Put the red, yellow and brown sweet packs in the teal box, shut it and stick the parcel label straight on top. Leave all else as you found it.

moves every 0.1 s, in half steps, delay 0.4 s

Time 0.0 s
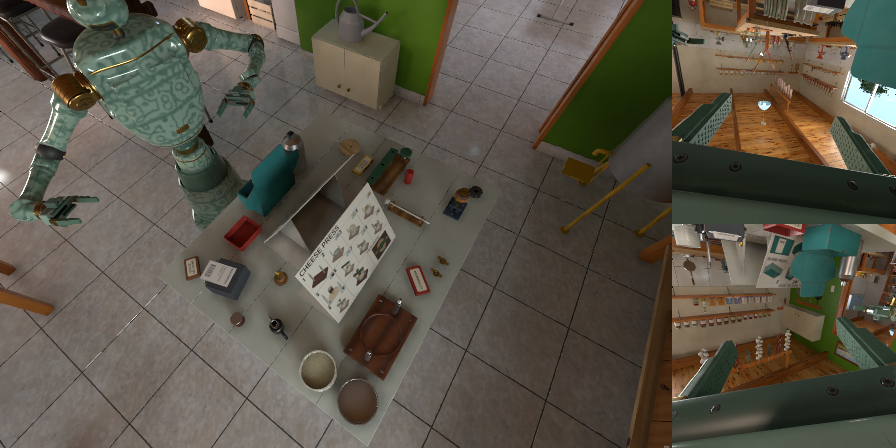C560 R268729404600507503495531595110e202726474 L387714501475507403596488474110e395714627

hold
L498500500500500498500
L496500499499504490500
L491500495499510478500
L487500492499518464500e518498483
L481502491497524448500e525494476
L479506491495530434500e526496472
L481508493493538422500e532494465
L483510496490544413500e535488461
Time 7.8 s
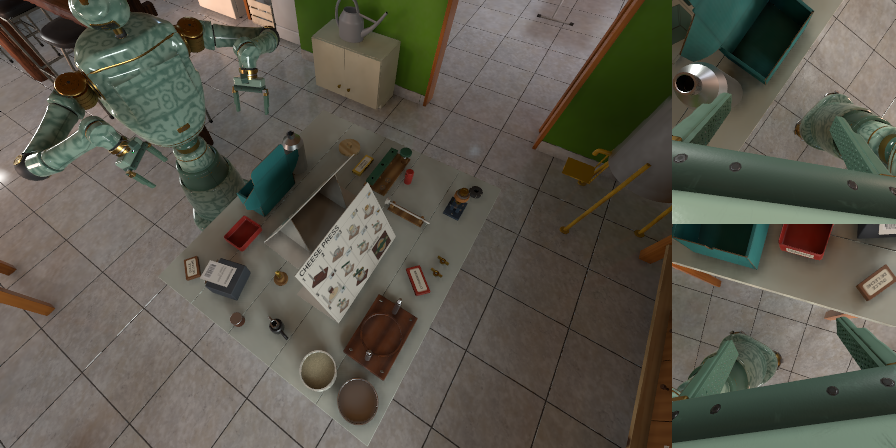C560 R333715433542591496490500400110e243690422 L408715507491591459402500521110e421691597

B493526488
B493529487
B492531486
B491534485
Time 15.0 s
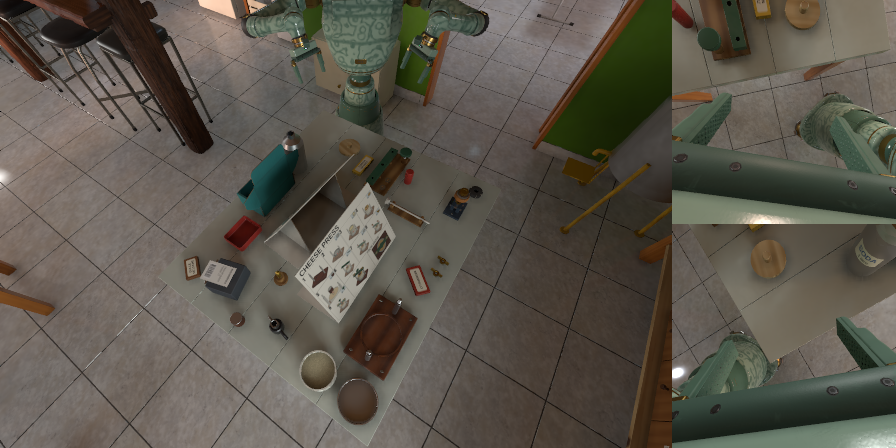C560 R470715561525591466420500440110e399690621 L575715555463591479450500587110e648691608

B519569476
B519570475
B520572474
B520573474
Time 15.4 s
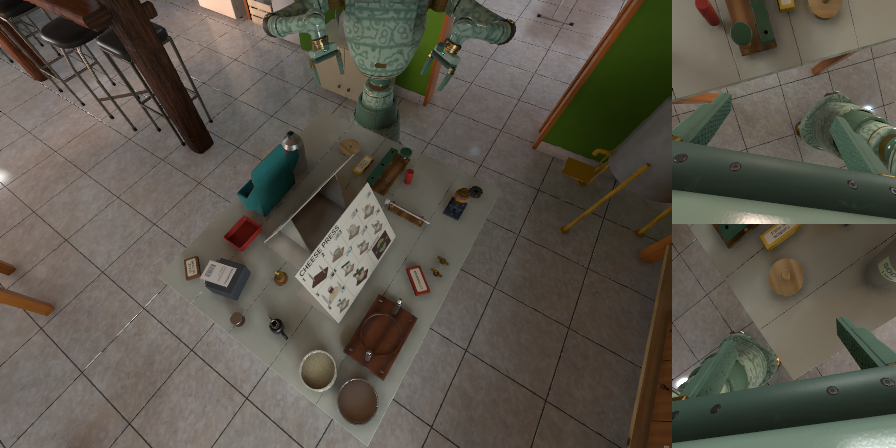C560 R490714556523591465416500446110e423690620 L594715542462591482456500590110e671691590

B520574474
B520574474
B521575474
B521576473
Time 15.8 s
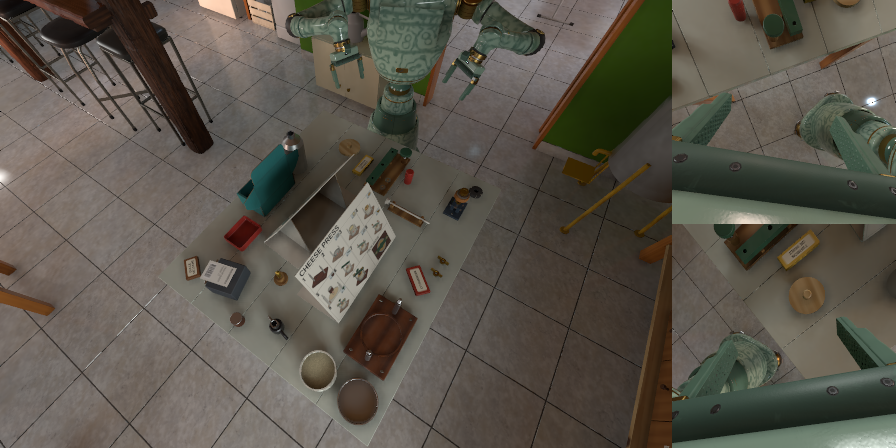C560 R508714549520591463412500452110e449690618 L612714529461591484462500593110e693691569

B521575473
B521575473
B521575474
B520575474
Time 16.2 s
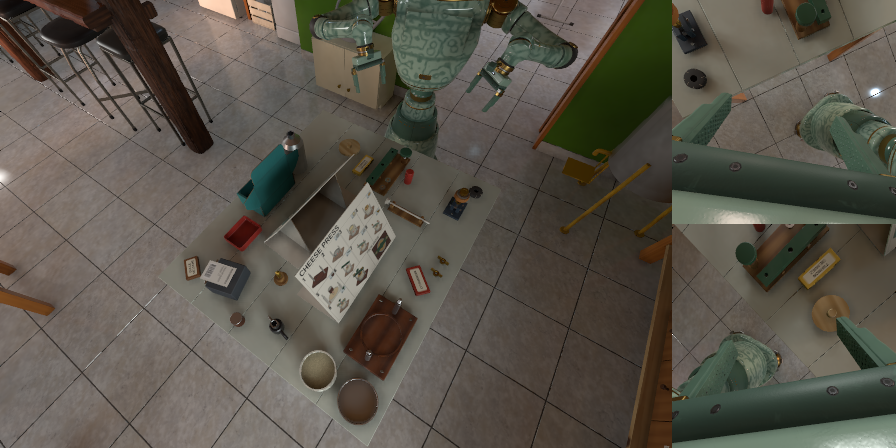C560 R533714539517591461408500460110e476690613 L634714509460591488471500596110e716691545

B520575473
B520573474
B520572475
B520572475
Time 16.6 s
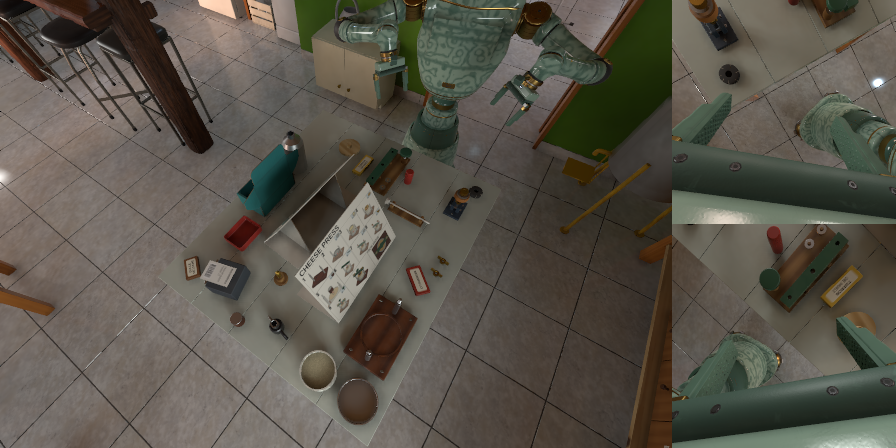C560 R551714529514591460406500466110e503690606 L650715492459591491477500597110e737691519

B520570475
B520570475
B519568476
B518566476
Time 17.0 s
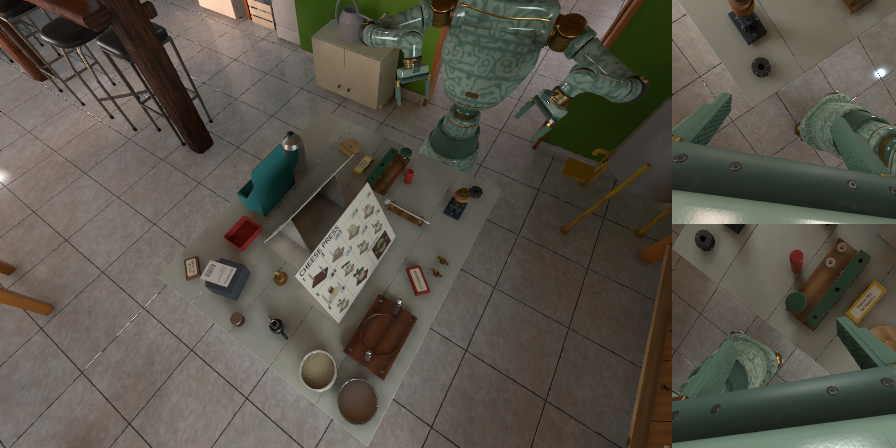C560 R571714516511591459404500474110e529690597 L667714472458591494485500599110e756691492

B517564477
B517563478
B517561479
B516559479
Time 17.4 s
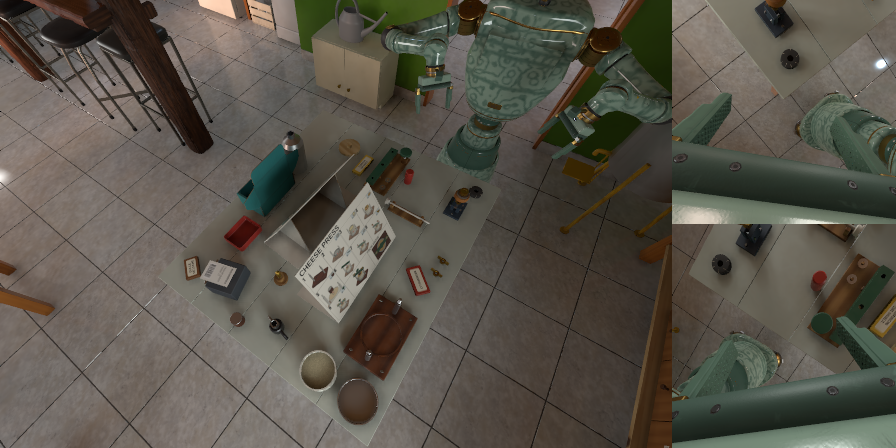C560 R591714501508591459402500482110e553690586 L682715449458591498493500600110e771691465

B515557480
B515555481
B514552482
B513549482
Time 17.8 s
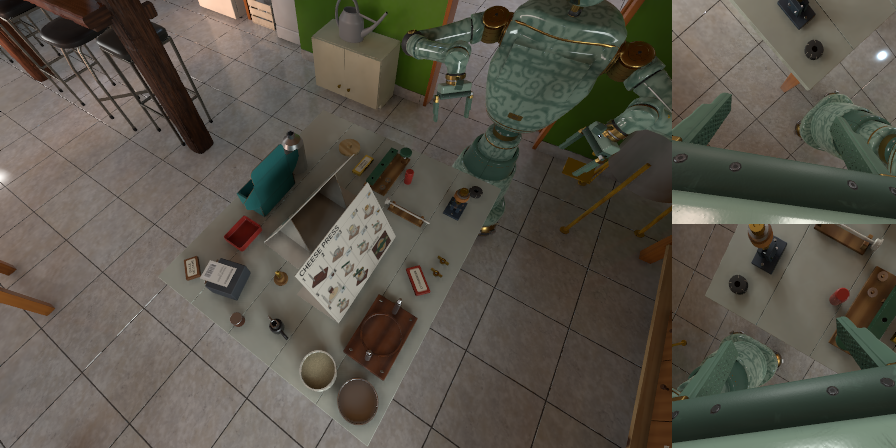C560 R604714489505591458401500487110e573690575 L692715433458591500499500600110e783691440

B512546483
B512544485
B511542486
B510538486
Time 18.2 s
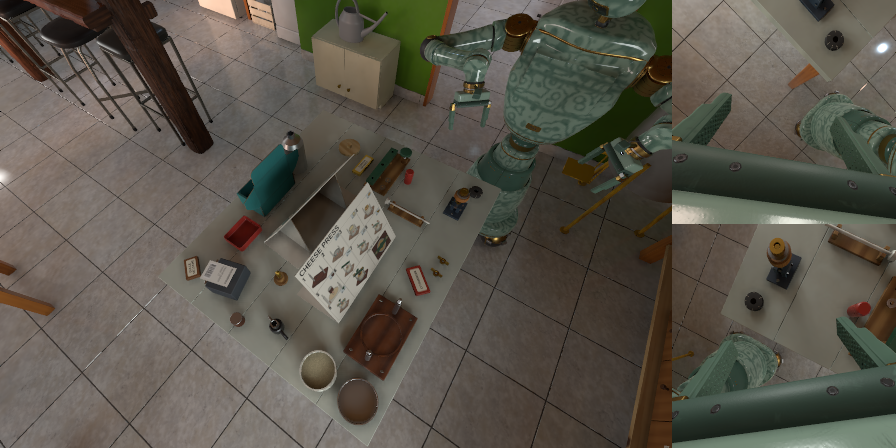C560 R617714476503591458400500494110e591690564 L702715413458591503505500600110e792691417

B509535487
B508532489
B508528490
B507525491
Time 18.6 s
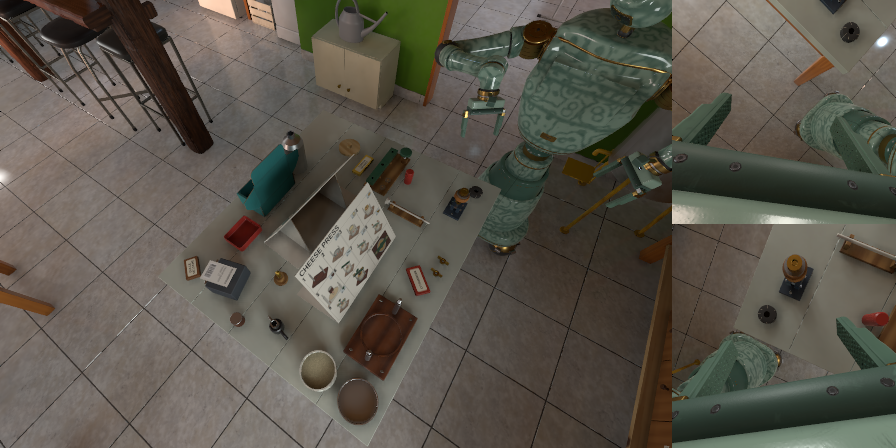C560 R626714467501591458400500498110e605690555 L708715401458591504509500600110e799691399

B506523492
B505519493
B504516495
B503512496
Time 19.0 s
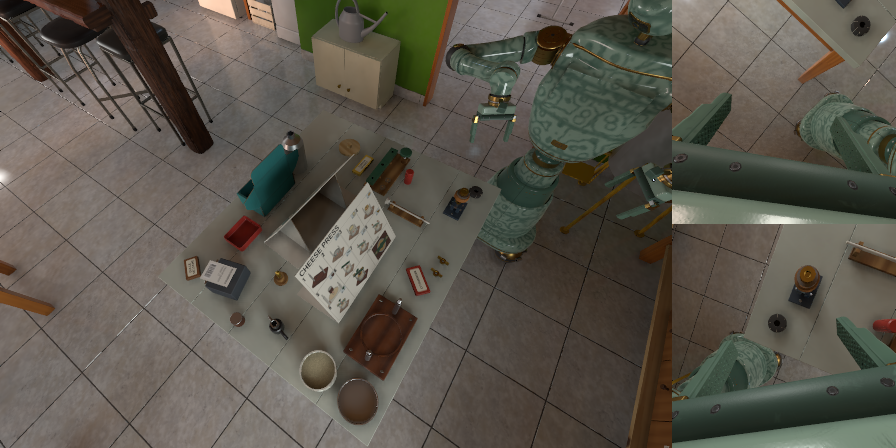C560 R633714458499591458400500502110e614690548 L712715389458591506513500599110e803691385

B502509497
B501505498
B501503498
B502504495
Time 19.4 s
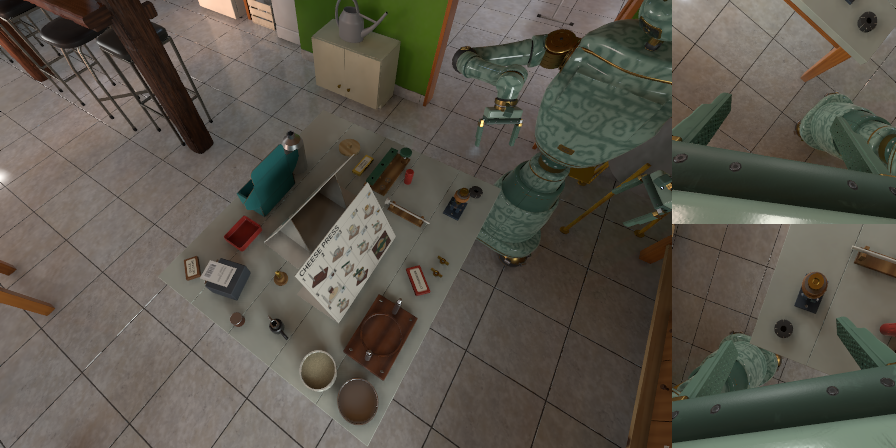C560 R636715454499591458400500504110e620690543 L715715383458591507515500599110e805691376

B504508488
B507514479
B511520470
B514526462
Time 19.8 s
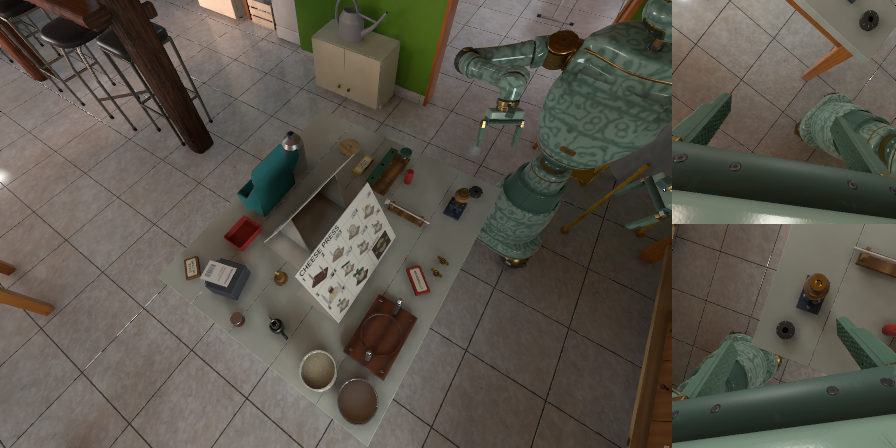C560 R637714453498591458400500504110e622690542 L715714382458591507516500599110e806691374

B517531454
B520535447
B522539440
B524543435
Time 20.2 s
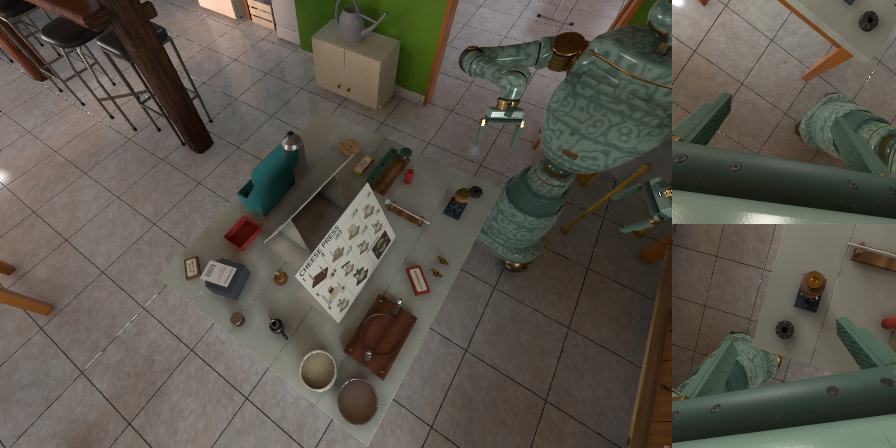C560 R637714454496591458401500510110e627690544 L710714378459591509521500598110e800691365

B527547430
B529550424
B531552421
B532554419
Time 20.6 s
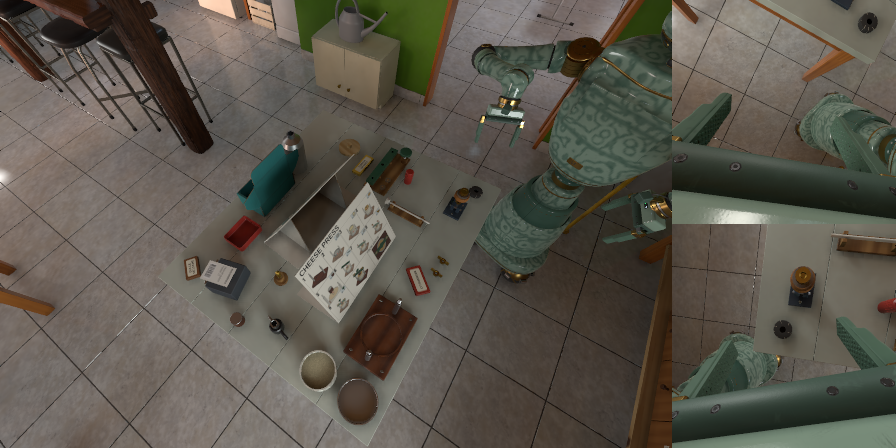C560 R636714456489591459403500525110e640690546 L697714370461591516536500593110e784691343

B532555417
B533555416
B533555416
B532554418
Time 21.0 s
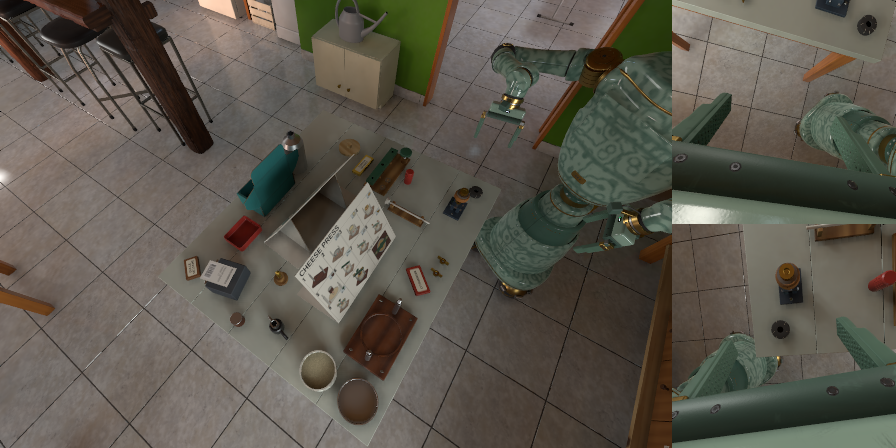C560 R635714459480591463413500549110e659690546 L673714360466591525558500581110e755691316

B531553420
B530551423
B529549425
B527546430
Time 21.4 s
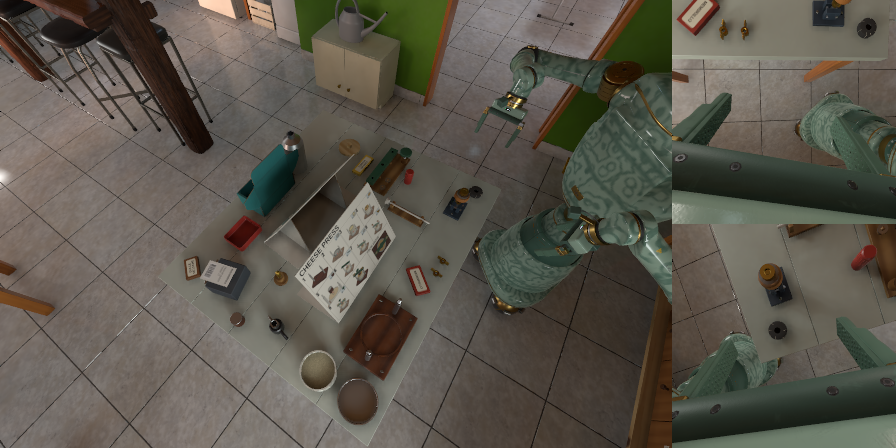C560 R635714462471591469427500569110e680690541 L647715358473591533577500564110e716691294

B524542437
B522538443
B519534448
B516529456
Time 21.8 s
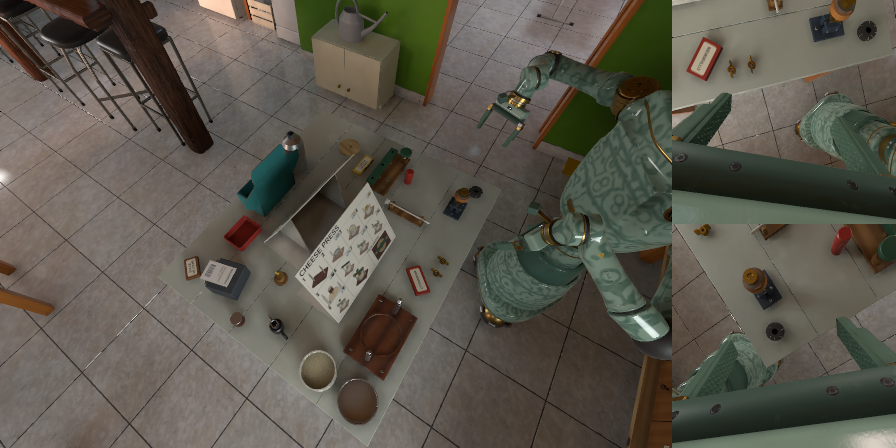C560 R636714465465591477445500583110e697690532 L624715361481591538589500545110e675691283

B513524464
B510519473
B506513482
B503507490
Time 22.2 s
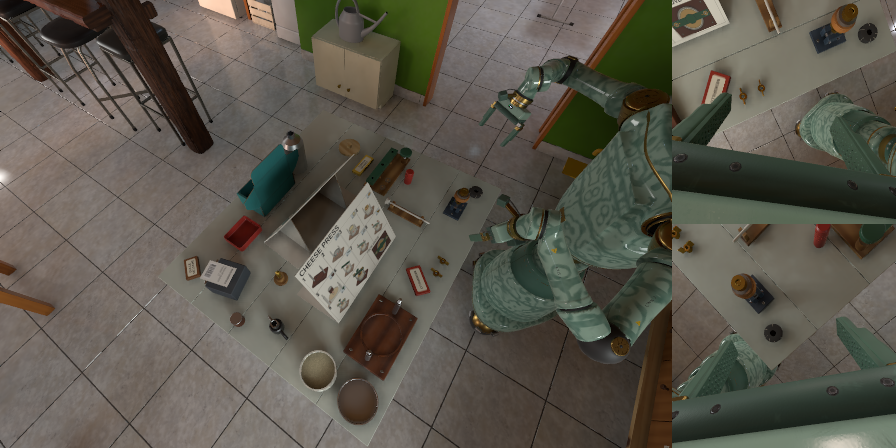C560 R637715468462591483459500591110e709690522 L608715366488591540595499530110e644691281

hold
hold
hold
hold
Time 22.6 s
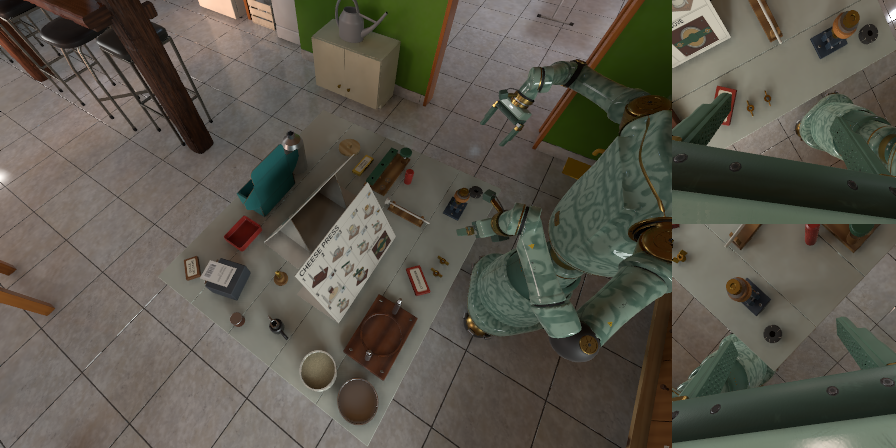C560 R637715468461591486466500594110e714690517 L601715369491591541597499523110e628691282

L493508495500500500470
L485518490
L471534482
L458548473
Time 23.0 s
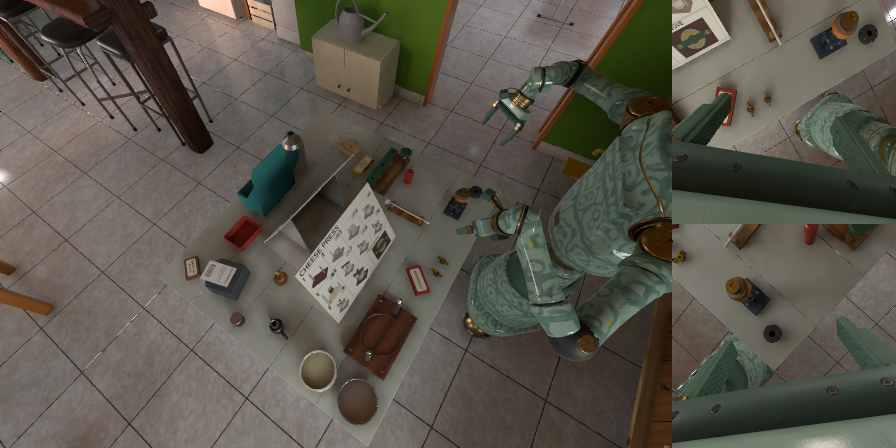C560 R637715468460591486466500594110e714690516 L601715370491591541597500522110e627691282

L445562465
L438572462498500500500
L436576460
L434576461498498502500
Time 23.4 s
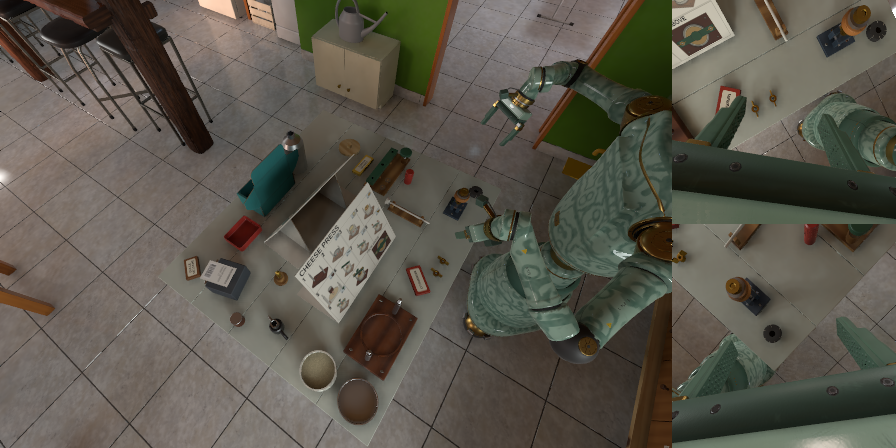C560 R637715469460591486466500594110e714690516 L596720367491591541597499522080e629692281

L434574461
L438576462
L445582469
L455584478498498502500
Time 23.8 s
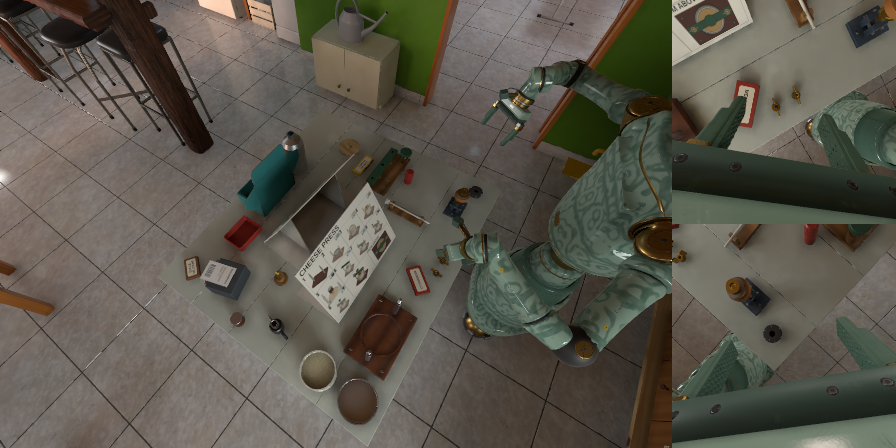C560 R637715468460591486466500594110e714690516 L583736359492591540598499522080e632698280

L470580488
L483572496
L492554501
L496534503
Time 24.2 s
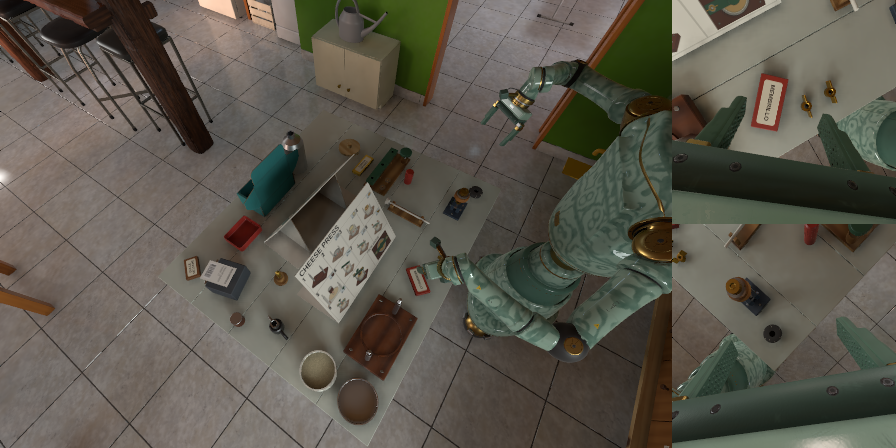C560 R637714468460591486466500594110e714690516 L571753352492591540597499523080e632705283

L500516502
hold
hold
hold
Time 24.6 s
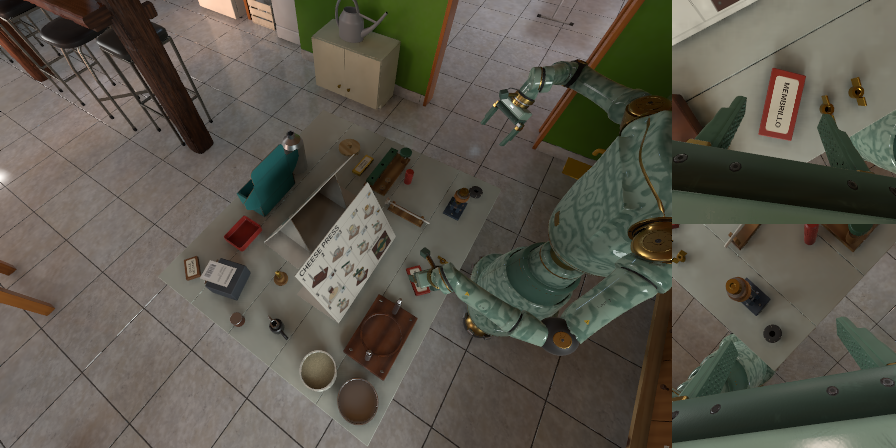C560 R637714468460591486466500594110e714690516 L567767351491591539597500523080e632711288

L500500500
L500502500500500500496
L502516500
L502534502
L504552501500502500500
L505560503
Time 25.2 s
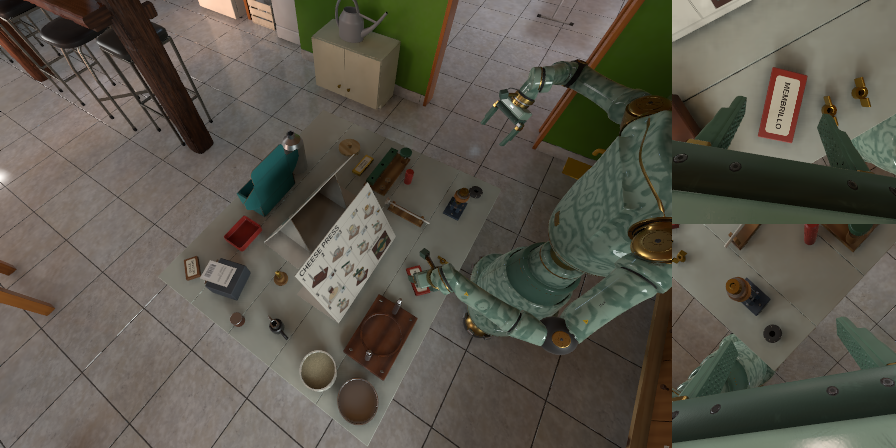C560 R637715468460591486466500594110e714690516 L568768351491591539597500523080e633712289

L503554504
L501542504
L499530504
L498520502
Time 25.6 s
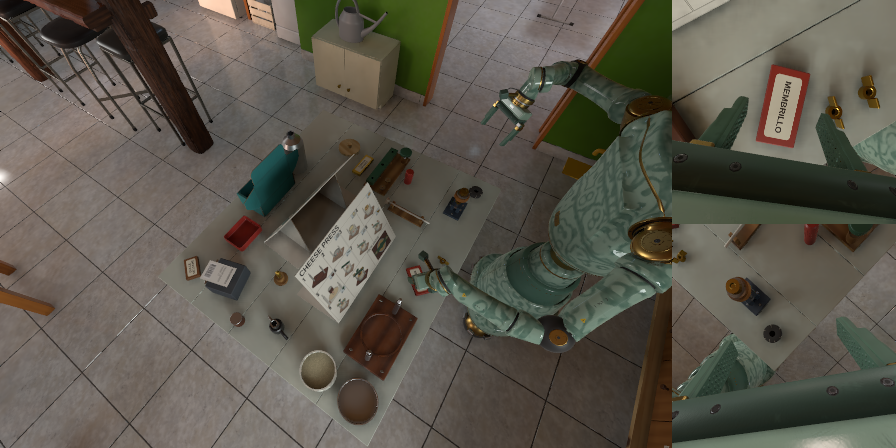C560 R637715468460591486466500594110e714690516 L568775352491591539597500523076e633715290

L500510502
hold
hold
L500500500500500500460
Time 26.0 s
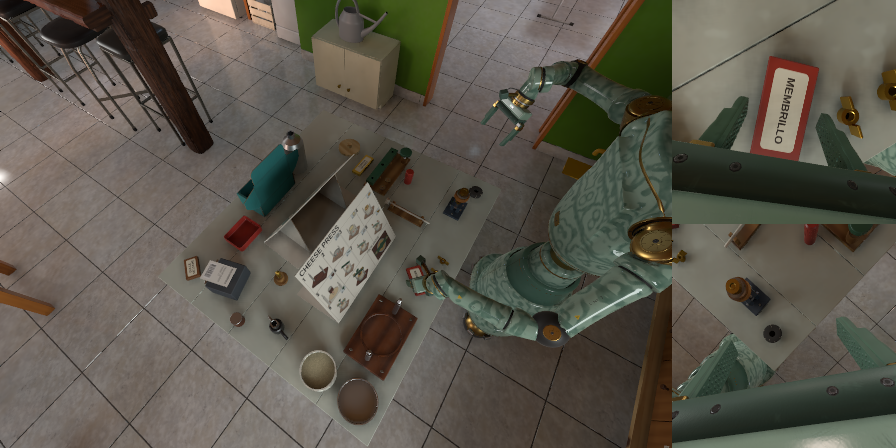C560 R637715468460591486466500594110e714690516 L568785352491591540598500522076e634719294

L500500500500500500460
L500498500500500500460
L500498498500500500490
L500498498500500500490
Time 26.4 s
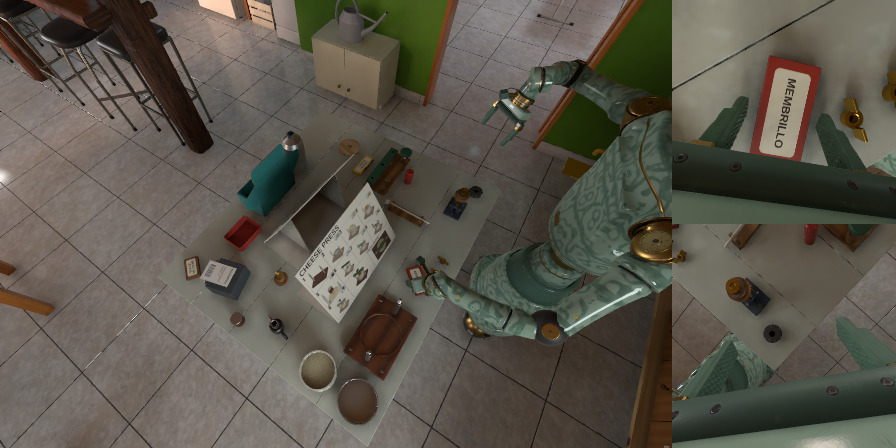C560 R637714468460591486466500594110e714690516 L568786353491591539597500522076e634720295

L502498500500500500490
hold
hold
hold
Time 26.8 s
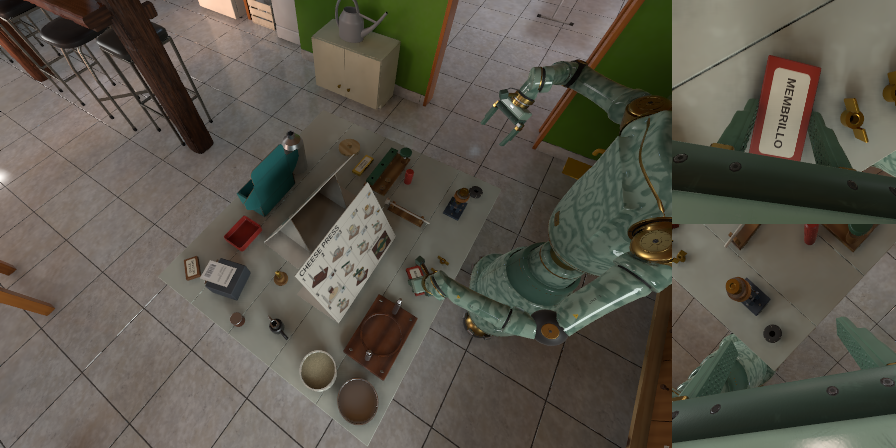C560 R637715468460591486466500594110e714690516 L568787353491591539597500522055e634720295

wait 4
L500496500
hold
hold
hold
R502506500500504500460 L502486500
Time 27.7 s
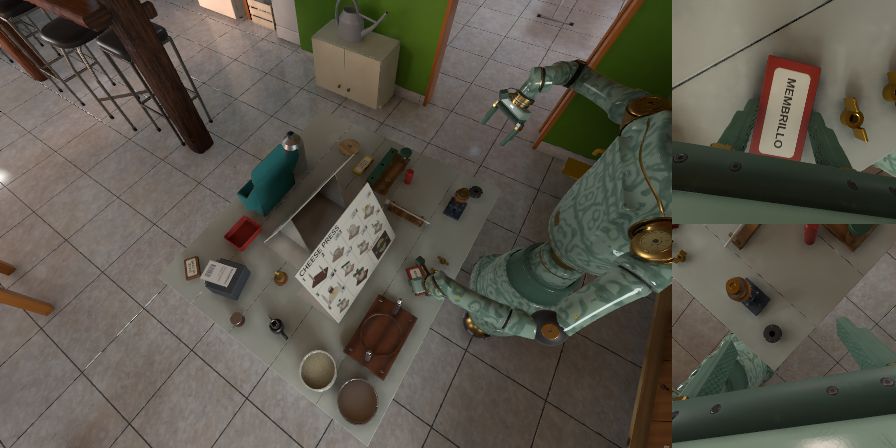C560 R637715468460591486466500594110e714690516 L568787353491591539597500522055e634720295

R502518502500510500460 L502470500
R503532504500516500471 L506450503500498500500
R503544506500522500500 L515434510500496500500
R503556506500530500500 L528422516500494500500
R503564508502534500500 L539416523500492500500
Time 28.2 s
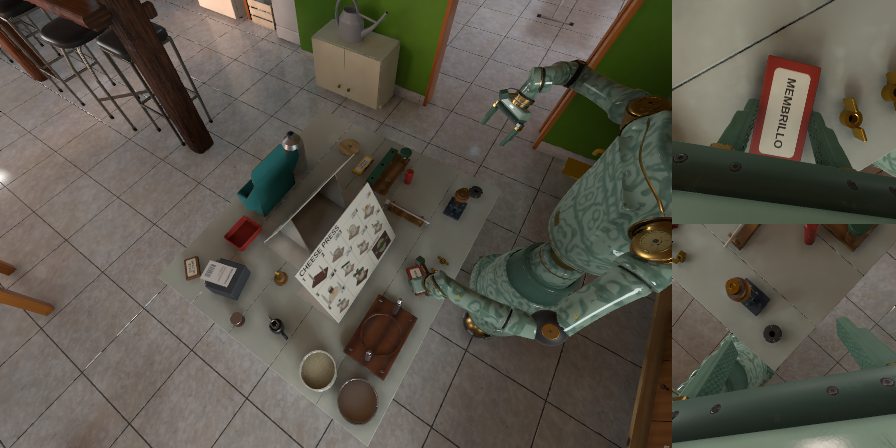C560 R637715468460591486467500594110e715690516 L568786353491592539597500522055e634719294

R503568508502536500500 L550416529502488498500
R503568508500536502500 L559418532502486498500
R503560506500532502500 L563418536500486498500
R503550506502526500500 L563420536500486498500
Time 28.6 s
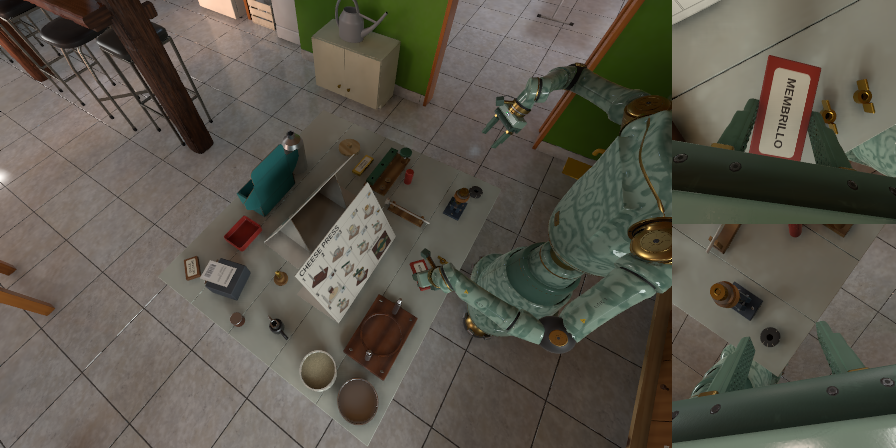C560 R637724470459591493483500599069e716693516 L571772355489592539597501525055e634714289

R503536506502520500500 L562418538502486498500
R503524504500514500500 L561420536502486498500
R502510502 L557428533500488498500
L548440528500490498500
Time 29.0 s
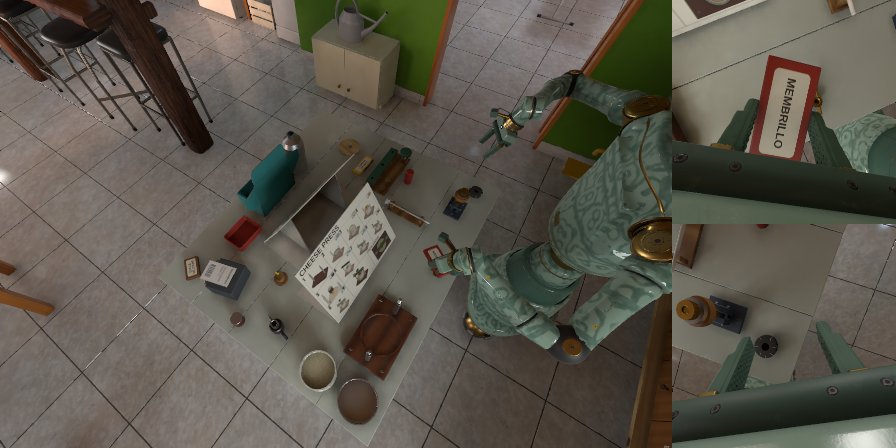C560 R638738471458591503509500600069e717699514 L582755361485592537594501535055e634708282

L533456520500492498500
L522472513
L513486506502498500500
L505494503
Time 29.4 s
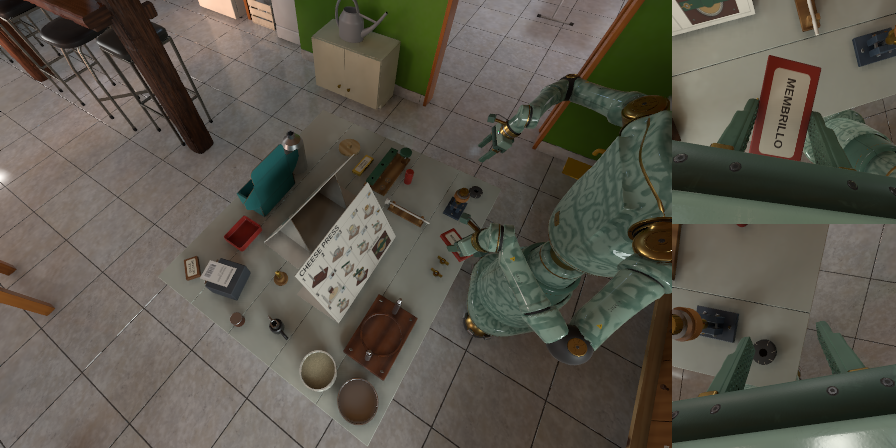C560 R638744472458591508520500598069e717702513 L593740367482591536590501544055e632702282

hold
L500498500
hold
B499498502
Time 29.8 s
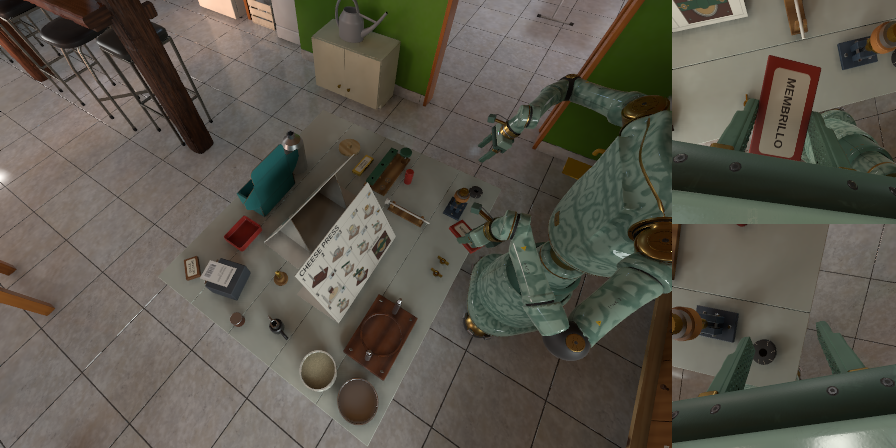C560 R638744472458591508519500598069e717702513 L600732371481592535588500548055e629699284

B497493505
B496487509
B494481513
B492476517
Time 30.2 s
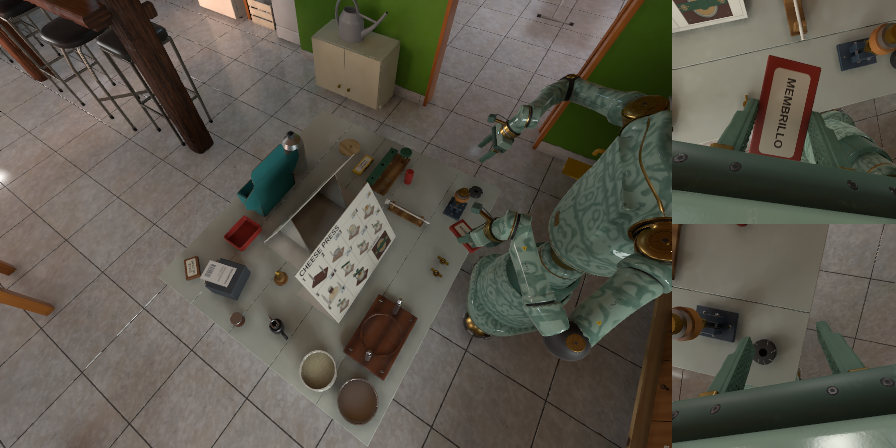C560 R638744472458591508519500598069e717702513 L600732371480591536588500548055e629699284

B490471521
B489467524
B488463526
B486459529
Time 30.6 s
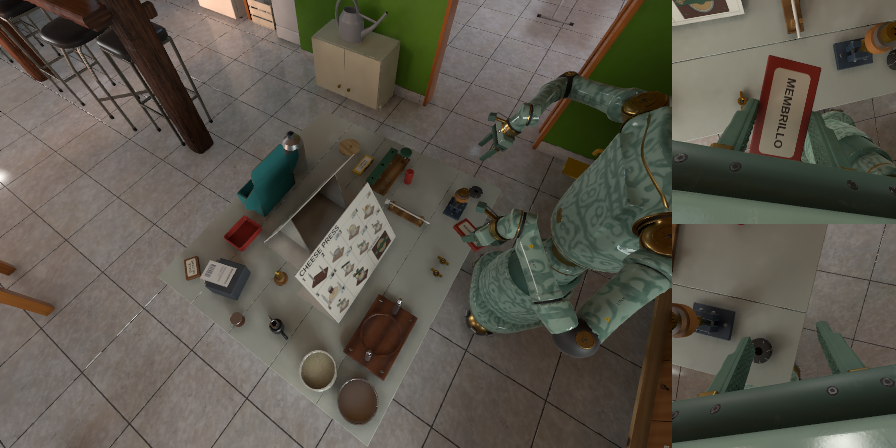C560 R639744474458591507516500599069e717702517 L604732373479591535586500551055e635699285

B485456531
B485453533
B484451535
B484449537
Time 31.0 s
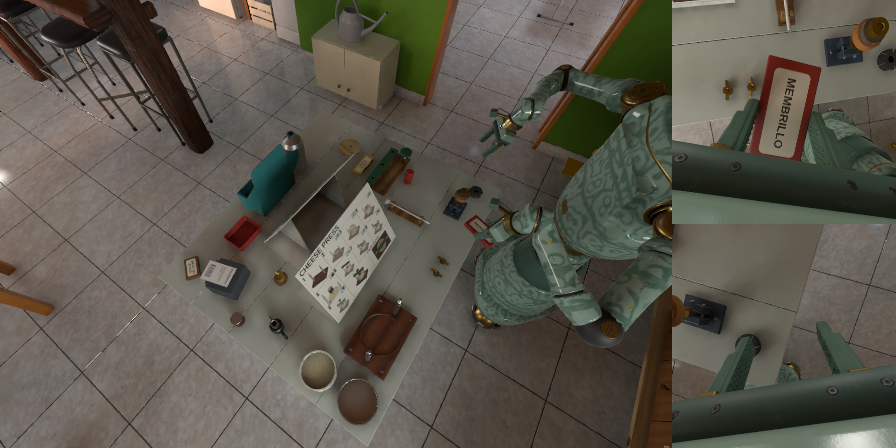C560 R642744479458591504510500599069e716702528 L613732375477591534583500556055e651699291

B484449537
B483448537
B483449536
B484450535
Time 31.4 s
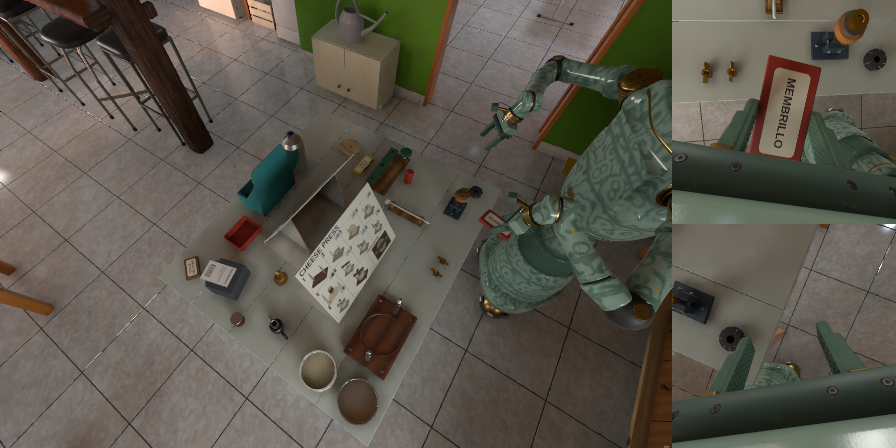C560 R646744488458591500499500600069e715702543 L629732382474591531576500565055e673699301

B484452534
B485453533
B486456532
B487460529
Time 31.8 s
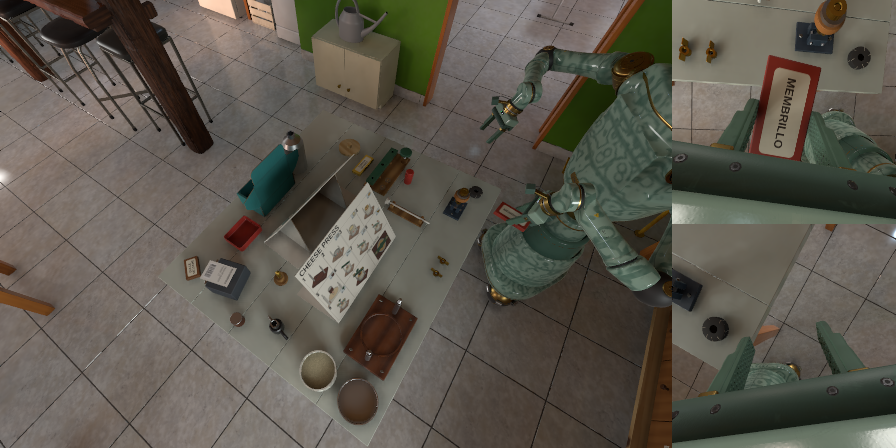C560 R648744496458591495489500599069e711702559 L642732389471591528569500572055e696699314

B488464526
B489468523
B490472519
B492477516
